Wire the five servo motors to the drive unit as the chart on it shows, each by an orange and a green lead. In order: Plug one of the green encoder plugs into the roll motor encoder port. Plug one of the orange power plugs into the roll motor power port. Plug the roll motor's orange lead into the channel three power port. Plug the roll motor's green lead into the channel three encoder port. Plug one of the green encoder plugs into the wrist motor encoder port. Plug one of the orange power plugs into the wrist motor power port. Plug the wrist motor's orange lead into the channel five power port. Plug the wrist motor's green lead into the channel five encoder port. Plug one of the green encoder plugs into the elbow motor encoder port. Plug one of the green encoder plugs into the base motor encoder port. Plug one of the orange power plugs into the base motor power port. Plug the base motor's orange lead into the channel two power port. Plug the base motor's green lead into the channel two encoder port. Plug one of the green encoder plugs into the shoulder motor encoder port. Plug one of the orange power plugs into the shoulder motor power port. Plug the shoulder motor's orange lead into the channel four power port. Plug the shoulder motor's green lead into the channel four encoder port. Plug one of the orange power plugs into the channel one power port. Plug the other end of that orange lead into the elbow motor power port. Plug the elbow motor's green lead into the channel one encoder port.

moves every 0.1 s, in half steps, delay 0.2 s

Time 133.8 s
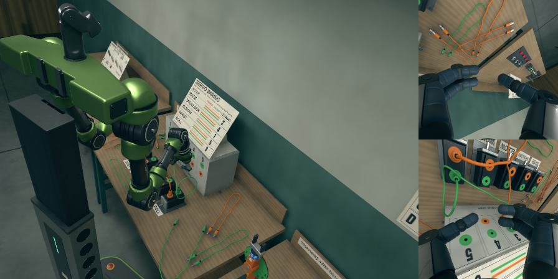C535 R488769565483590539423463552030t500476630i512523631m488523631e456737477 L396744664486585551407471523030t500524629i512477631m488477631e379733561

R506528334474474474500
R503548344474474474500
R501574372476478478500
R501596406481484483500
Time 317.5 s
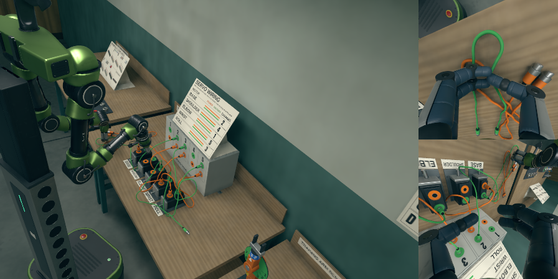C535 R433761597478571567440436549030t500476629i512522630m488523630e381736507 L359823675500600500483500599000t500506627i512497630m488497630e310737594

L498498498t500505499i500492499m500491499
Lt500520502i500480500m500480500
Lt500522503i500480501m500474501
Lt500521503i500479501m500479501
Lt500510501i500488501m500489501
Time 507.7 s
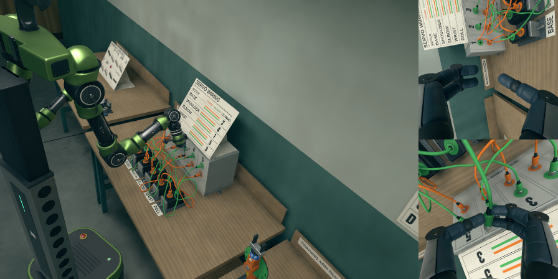C535 R490763596525591534474472593007t500488627i512512630m488512630e411735538 L377750649588544515456590497031t500524629i512477631m488477630e294736570

R407496626504470506500
R407496626502470506500
R409500626501470508500t500515491i500484489m500484489
R412506628501470508500
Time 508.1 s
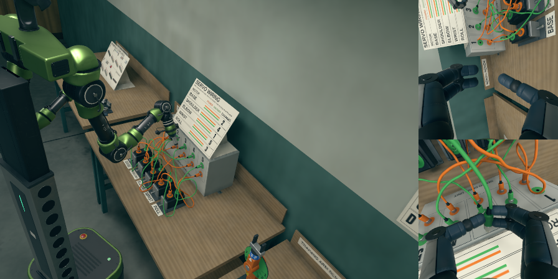C535 R474763618516591539458470586007t500488627i512512630m488512630e410733545 L377750649588544515456590497031t500524629i512477631m488477630e294736570

R420518629499470510500
R435534624497472510500
R461556599499480510500
R485572567500488506500
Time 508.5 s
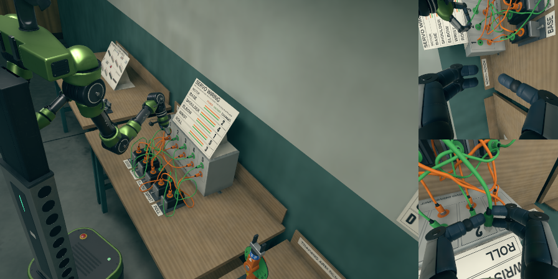C535 R459765641504591541444468577007t500488627i512511630m488512630e410730556 L377750649588544515456590497031t500524629i512477631m488477630e294736570

R503578536502494504500
R513570517
R514546505
Rt500517488i500484491m500485491
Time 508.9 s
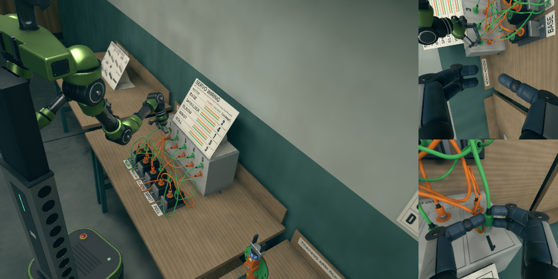C535 R454776655496592539439467572007t500488627i512511630m488512630e412725566 L377750649588544514456590497031t500524629i512477631m488477630e294736570

R502506498500500500500t500516489i500485492m500486492
Rt500513492i500488494m500488494
Rt500512493m500489494
hold
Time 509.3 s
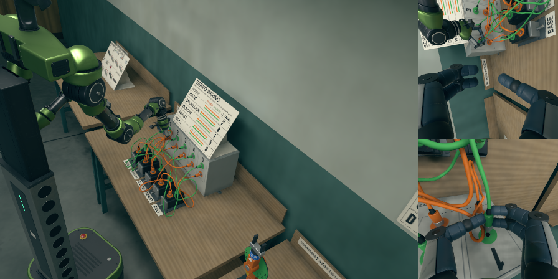C535 R456782656496592540438466571006t500488626i512512630m488512630e413724567 L377750649588544515456590497031t500524629i512477631m488477630e294736570

hold
hold
hold
R500498496
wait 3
R506498502
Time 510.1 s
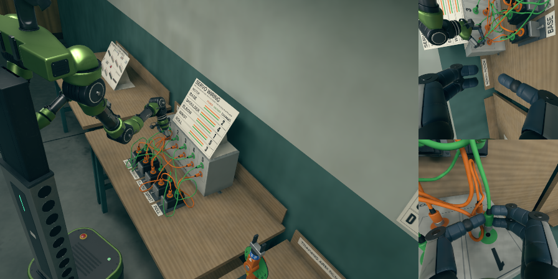C535 R456782656496592540438466571007t500488627i512512631m488512630e413724567 L377750649588544514456590497031t500524629i512477631m488477630e294736570

R512498505500498498500
R516498507
R514498505
R512498505
R508500505
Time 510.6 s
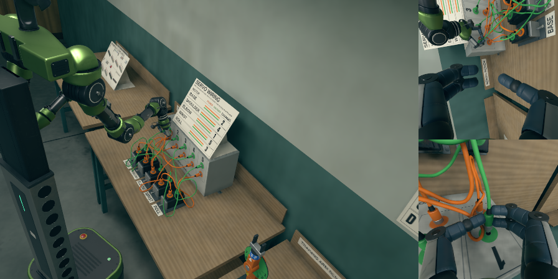C535 R457782657496592539438467571007t500488627i512512631m488512630e414723568 L377750649588544514456590497031t500524629i512477631m488477630e294736570

R506502504
R504500502
R504498502
R504498500
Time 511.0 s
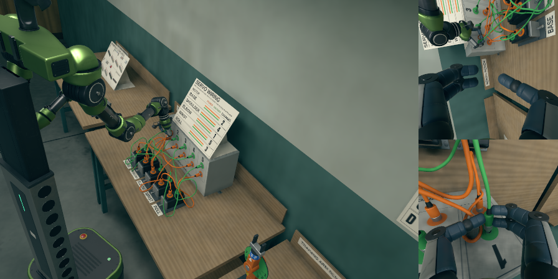C535 R459782658496592540438467571007t500488627i512512631m488512630e415722570 L377750649588544514456590497031t500524629i512477631m488477630e294736570

R504498500
Rt500514491i500486492m500487492
Rt500516490i500485491m500485492
Rt500517488i500483490m500484490
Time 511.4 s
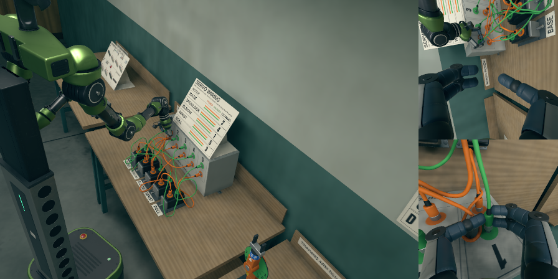C535 R460782659496592540437467571007t500488627i512512631m488512630e415722570 L377750649589544514456590497031t500524629i512477631m488477630e294736570

R502498498
hold
R506498500
R510498503
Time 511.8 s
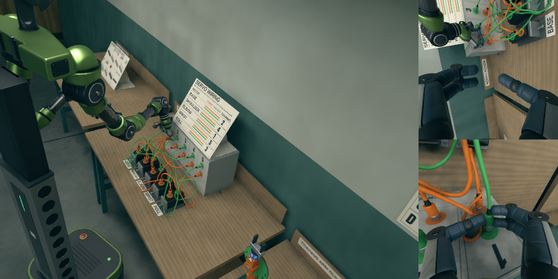C535 R460782659496592540437467571006t500489626i512512631m488512630e415722570 L377750649588544514456590497031t500524629i512477631m488477630e294736570

R516498507
R519498509
R519498509
R517496509
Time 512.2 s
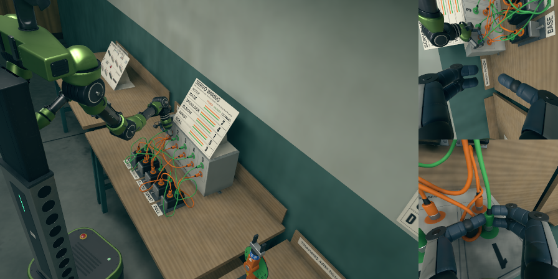C535 R460783659496592539437467571006t500489626i512512631m488512630e416721571 L377750649589544515456590497031t500524629i512477631m488477630e294736570

R512496505
R504496500
R500498496
R496498494
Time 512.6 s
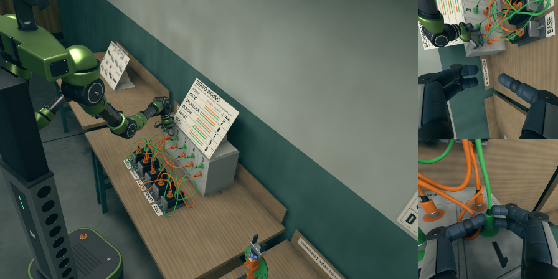C535 R461783660496592539437467571006t500489626i512512631m488512630e417720572 L376750649589544514456590497031t500524629i512477631m488477630e294736570

R495498492
hold
R494498494
hold
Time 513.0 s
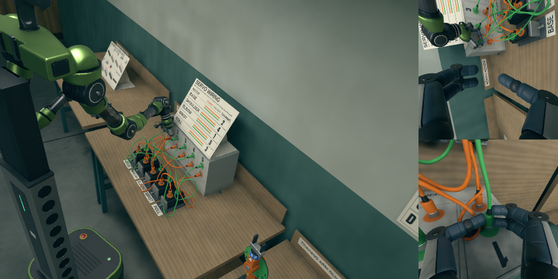C535 R461783660496592540437467571006t500489626i512512631m488512630e416721571 L377750649588544514456590497031t500524629i512477631m488477630e294736570

hold
R496498494t500514491i500486491m500486491
R498498496t500504497i500495496m500495496
Rt500492502i500507499m500506499
R498494494t500487504i500511500m500510500
R495474484t500486504i500512500m500511500
R492450473t500488503i500508501
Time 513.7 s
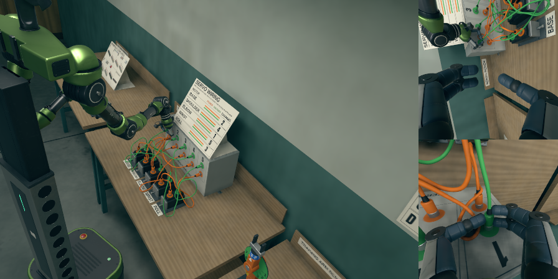C535 R461782660496592540437467571009t500487626i512513630m488514630e416721571 L377750649588544514456590497031t500524629i512477631m488477630e294736570

R483424463i500503500m500503500
R477404464t500496501
R479390482t500501500i500499500
R491386507t500503499
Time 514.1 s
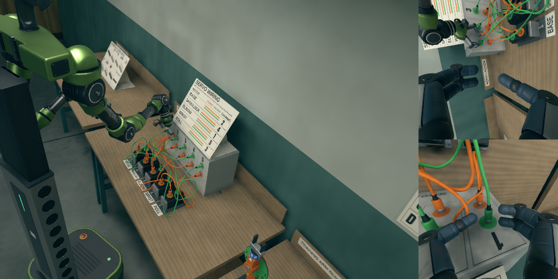C535 R460775656496592540438467571034t500473630i512524631m488524630e415723568 L377750649588544514456590497031t500524629i512477631m488477630e294736570

R510404527t500504499
R522430534
R518462525500500502500
hold
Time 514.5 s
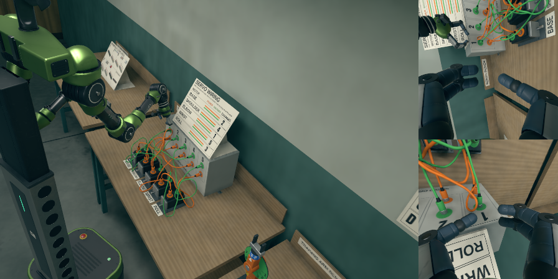C535 R458757656497592540437467571032t500474630i512523631m488524630e415722570 L377750649589544514456590497031t500524629i512477631m488477630e294736570

R502494500
hold
hold
hold
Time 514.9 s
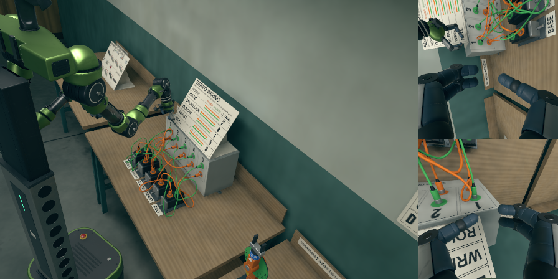C535 R461753659496592540438467571031t500475629i512523631m488524630e417719574 L377750649588544514456590497031t500524629i512477631m488477630e294736570

hold
hold
hold
hold
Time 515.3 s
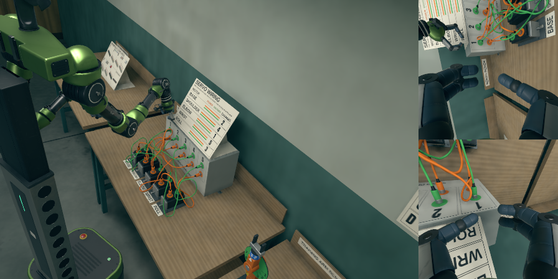C535 R461752659496592540438466571031t500475629i512523631m488524630e417719574 L377750649588544514456590497031t500524629i512477631m488477630e294736570

hold
hold
hold
hold
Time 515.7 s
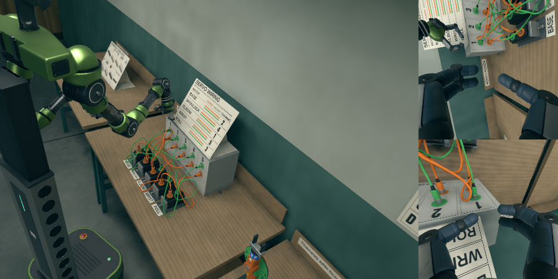C535 R461752659496592540438466571031t500475629i512523631m488524630e417719574 L377750649588544514456590497031t500524629i512477631m488477630e294736570

hold
hold
hold
hold
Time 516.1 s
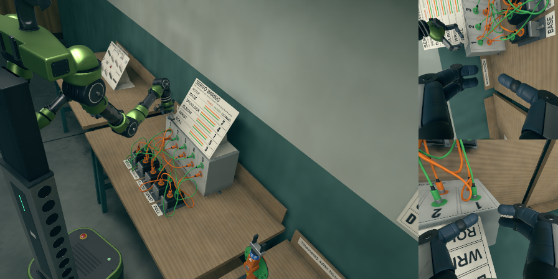C535 R461752659496592540438466571031t500475629i512523631m488524630e417719574 L377750649588544514456590497031t500524629i512477631m488477630e294736570

done
